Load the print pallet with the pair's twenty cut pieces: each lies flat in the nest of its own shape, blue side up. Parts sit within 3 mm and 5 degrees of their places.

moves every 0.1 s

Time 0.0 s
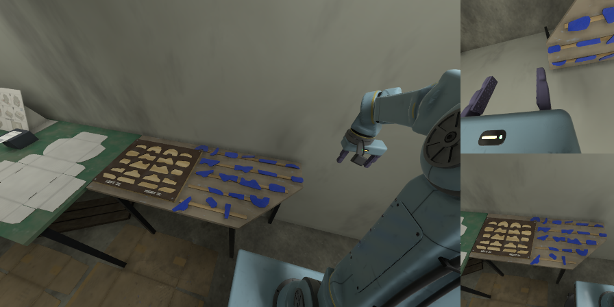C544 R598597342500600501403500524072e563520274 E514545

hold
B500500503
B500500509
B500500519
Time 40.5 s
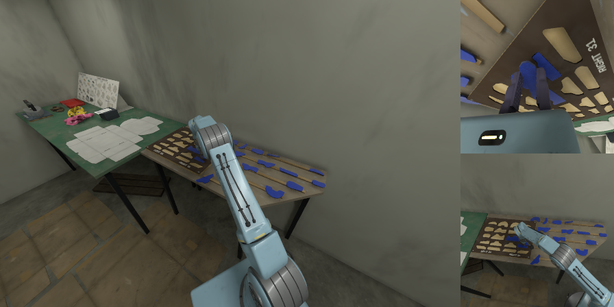C538 R458640425499600500415500447024e488567353 E474538

R444501498500468501500
R453503498500472501500
R464504498500479501500
R475505499500486501500
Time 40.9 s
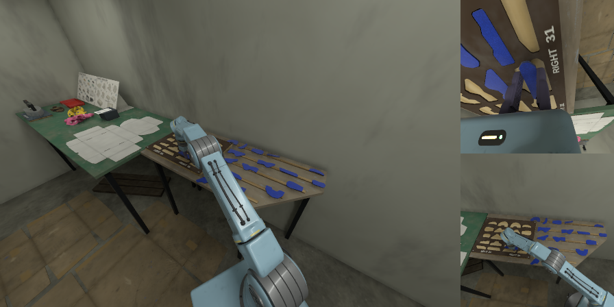C538 R439641424499600500442499419024e480579355 E474538

R488503500500493500500
R497501500500498500500
hold
hold
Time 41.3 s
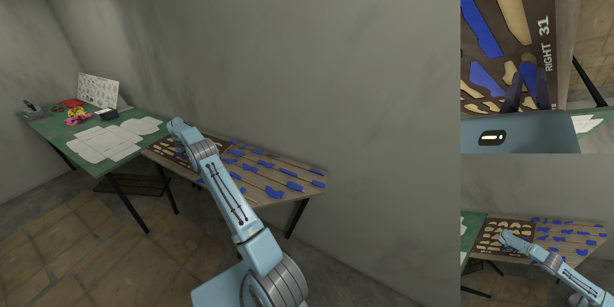C538 R434642424499600499449499414024e478582356 E474538

R500506501
R500510501501500500500
R500510500
R500507499501500500500
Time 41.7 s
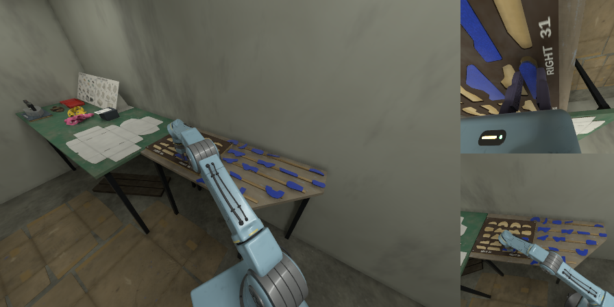C538 R434645424499600500449499414024e478583356 E474538

R500506500
R500506500
hold
R500502500
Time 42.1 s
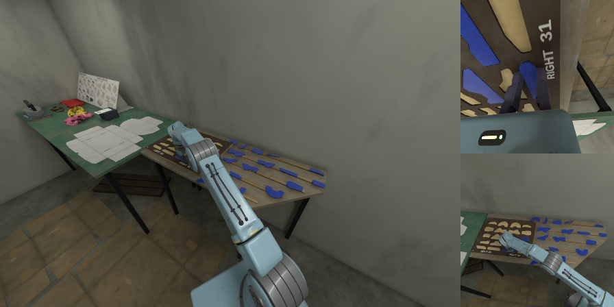C538 R434647424499600501449500414024e478583356 E474538

hold
hold
hold
R500500500500500500510
R500500500500500500505
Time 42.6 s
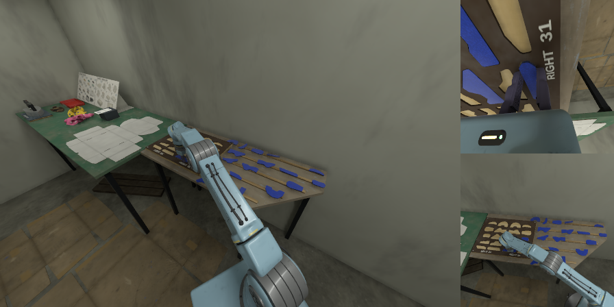C538 R434648424499600501449500414024e478583356 E474538

hold
hold
hold
R499499499
hold
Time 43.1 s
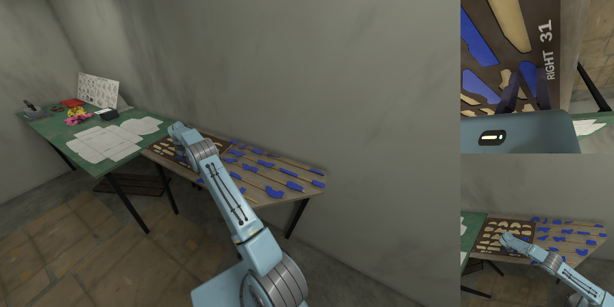C538 R434648424499600501449500414029e478583356 E474538

hold
hold
R500494500
R501488499500499500519
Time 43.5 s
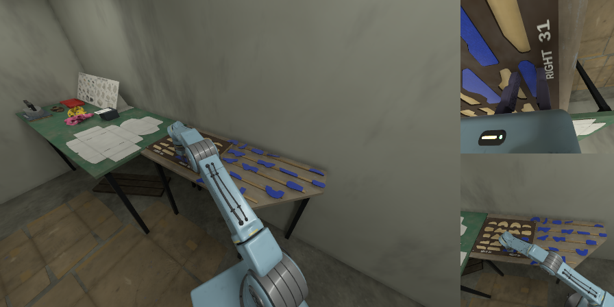C538 R434647424499600501449500414029e478583355 E474538

R507484493502495498500
R514485486503491495500
R521488478504486492500
R525494473504482490500
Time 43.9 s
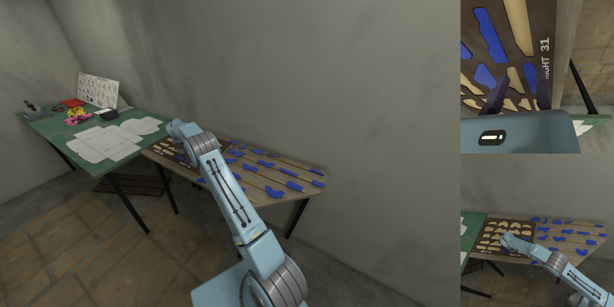C538 R439641418505600505461506408048e480570349 E474538

R530496468504479487500
R536497463504476485500
R538498460503475483500
R539498459502474481500
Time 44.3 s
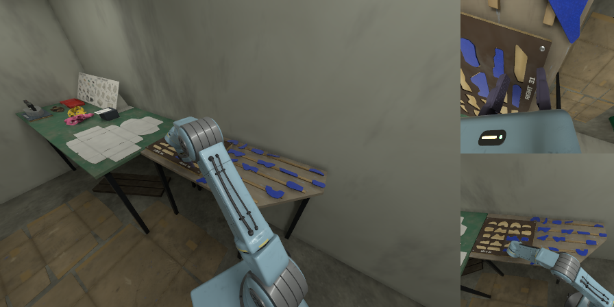C538 R454640403523596516497517401048e483552336 E474538

R536501463501476482500
R533505467500480484500
R526511474499484487500
R517515481499489490500
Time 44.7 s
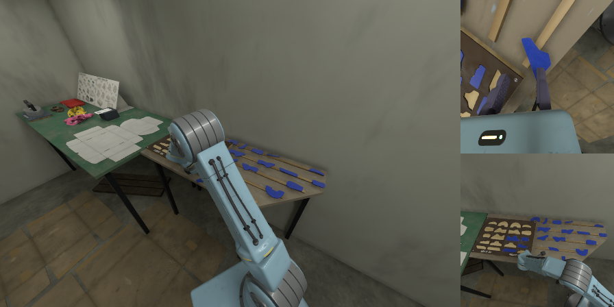C538 R468642389538589526531514406048e484544325 E474538

R510513489500494494500
R504506496500498497500
hold
hold
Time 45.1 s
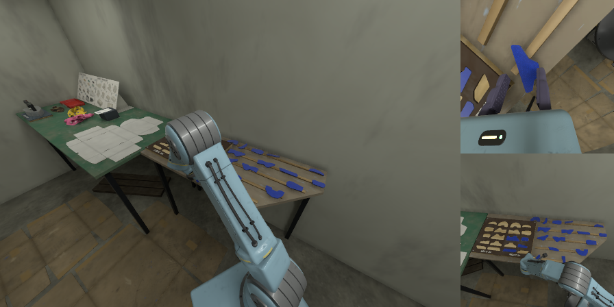C538 R471645386541587528537512408048e482544323 E474538

R500501500
R500506500
R499512500
R499512500499500501500
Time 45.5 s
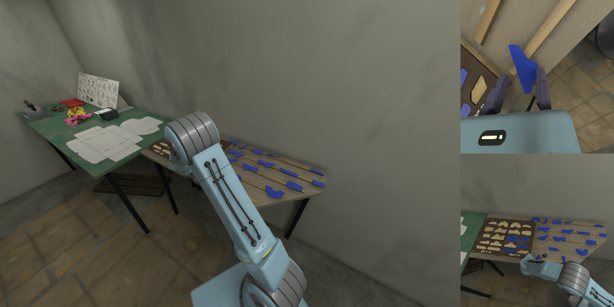C538 R471648386541587528537512408048e481546324 E474538

R500510500
R500506501
R499504501
hold
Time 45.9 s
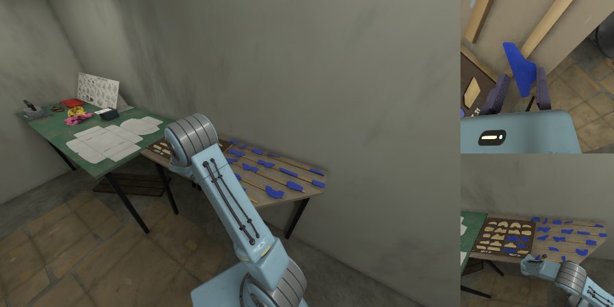C538 R470651386541587527537511408048e480547326 E474538

hold
R500500500500500500489
hold
hold
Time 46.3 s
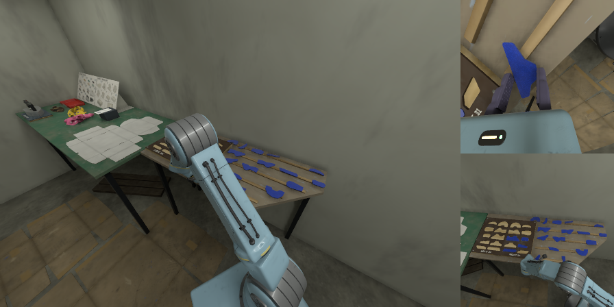C538 R470651386541587527537511408040e480547326 E474538

hold
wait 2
R500493500
R500485500500501500500
R498476504503506503500
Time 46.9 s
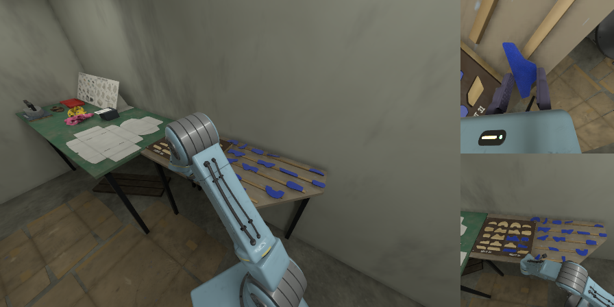C538 R470648386541587527536511407040e481546325 E474538

R496473508506513507500
R493480514509522511500
R491490518511529514500
R488495521512535517500
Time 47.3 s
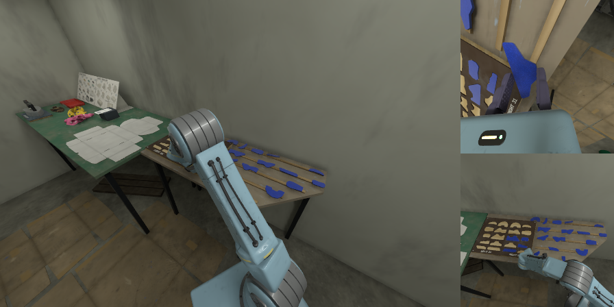C538 R468640390536589526511524404040e484544324 E474538

R488496521513538518500e494506505
R488496522512538518500e493507505
R487496522511539518500
R489495523509539518500
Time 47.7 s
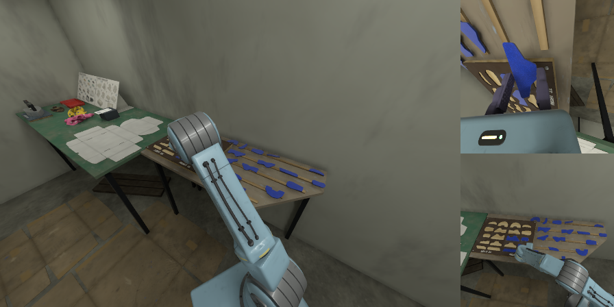C538 R462638401524594525443535425040e481547327 E474538

R488495523508539518500
R488495522507540518500
R487494522506541518500
R488494522505540518500
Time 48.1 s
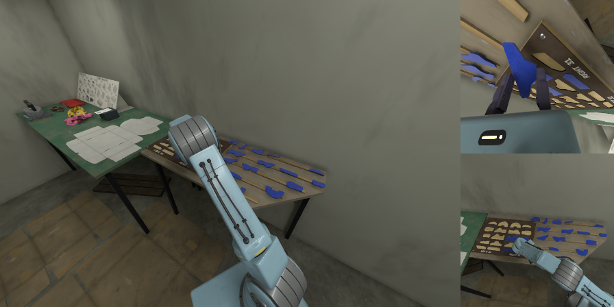C538 R457635410513596524405518476040e479551331 E474538

R488494523503540518500
R488495523502541518500
R487497523501541517500
R488499522499541517500
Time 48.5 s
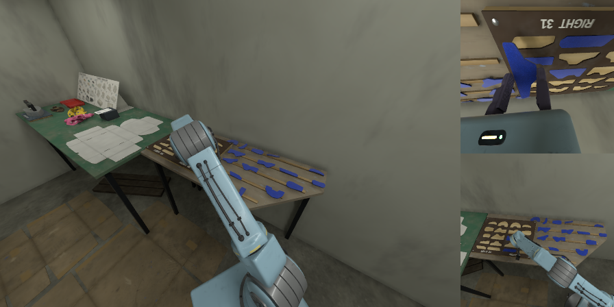C538 R452633419502597523405495530040e477557336 E474538

R488501522498541517500
R488502522497541517500
R488504522496541517500
R488506523495541517500
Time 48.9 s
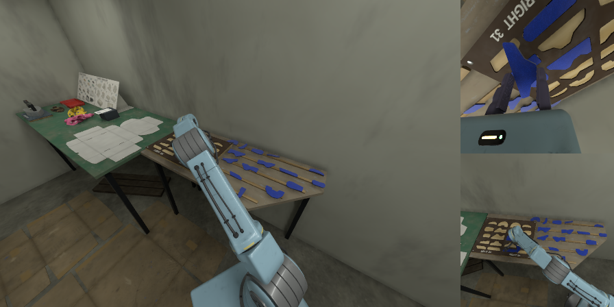C538 R446634430490597521451477584040e475567343 E474538

R488508523494541517500
R488509522492540516500
R489509522491539516500
R490509520491536515500
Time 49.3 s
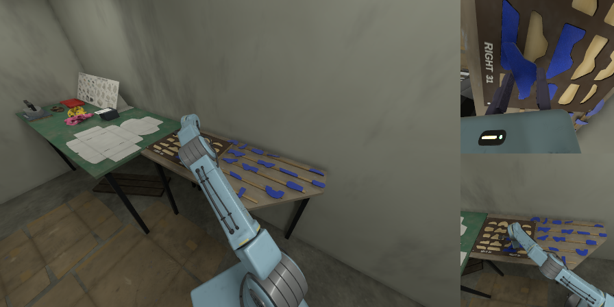C538 R441637439478596519514483598040e475579352 E474538

R491509517492531513500
R493510514494523509500
R496509509496515506500
R498506505498507504500
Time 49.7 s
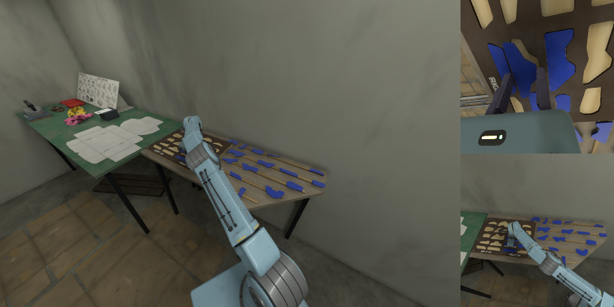C538 R437641445472594519547496588040e477589358 E474538

hold
R500501500500500500500
hold
hold
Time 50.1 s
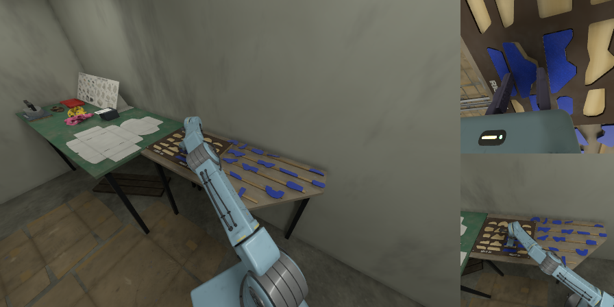C538 R437642446471594519551499586040e477590358 E474538

R500505500
R500509500
R500510500500500499500
R500507500
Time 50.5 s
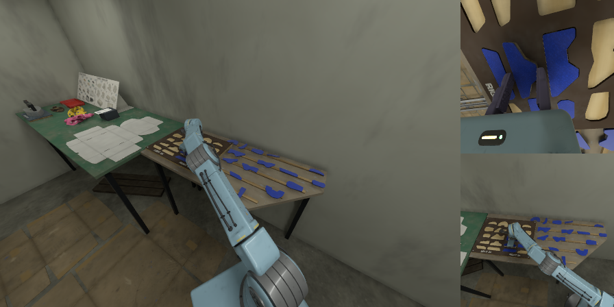C538 R437645446471594519551498586040e477591359 E474538

R500506500
R500505500
R500504500
hold
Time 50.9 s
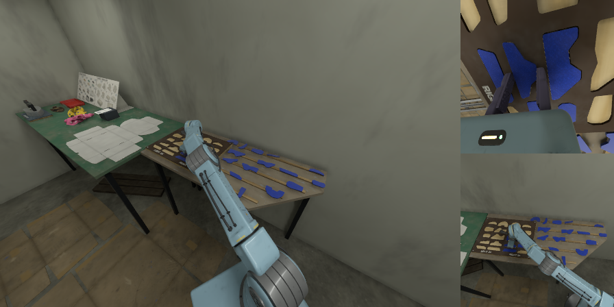C538 R437647446471594519551498586040e477591359 E474538

hold
hold
R500501500500500500505
hold
hold
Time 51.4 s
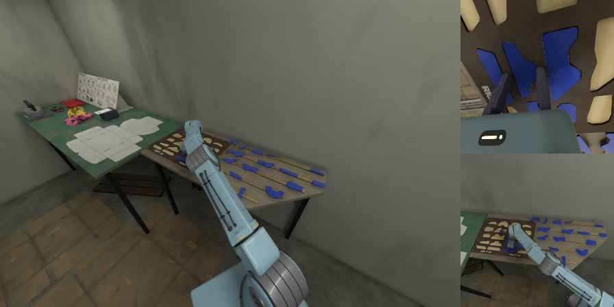C538 R437647446471594519551498586044e477592359 E474538

hold
R500500500
hold
R501499501
hold
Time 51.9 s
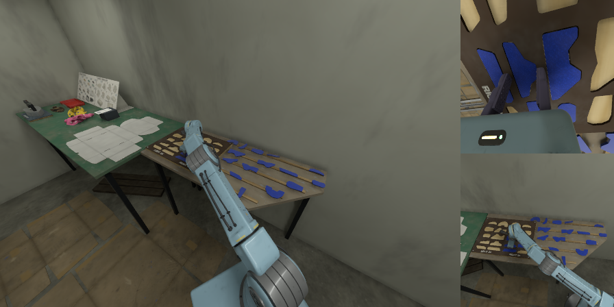C538 R437647446471594519551498586045e477592359 E474538

hold
hold
R500494500
R501488499500500500485
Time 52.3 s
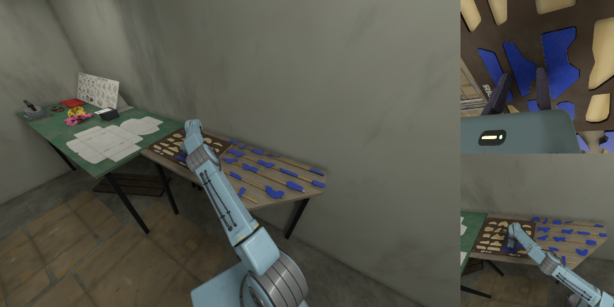C538 R438645446471594519551498586045e477591359 E474538

R510484498
R522485496501500501500
R536488493502501502500
R546493490502501502500
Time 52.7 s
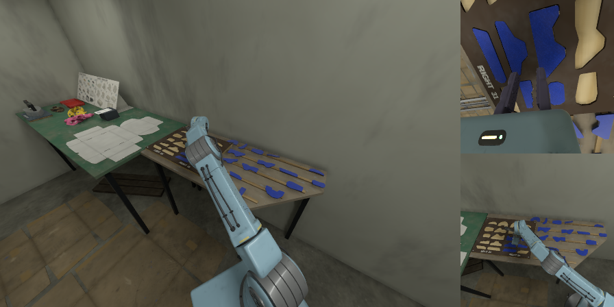C538 R449640444470593521552497586030e479580355 E474538

R555497489502501502500
R560499488502501502500
R561499488501501502500e525471493
R560499488501501502500
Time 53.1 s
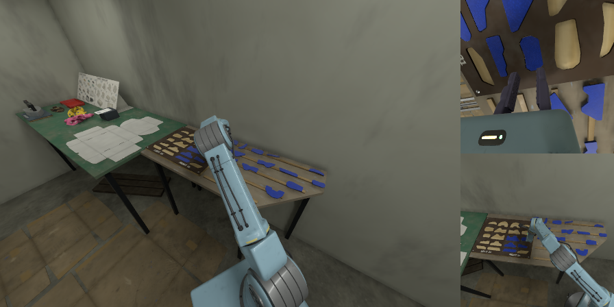C538 R475639439467591524553497585030e489564351 E474538

R560499488502501502500
R560499488502501502500
R560500488502501502500
R559500488502500502500
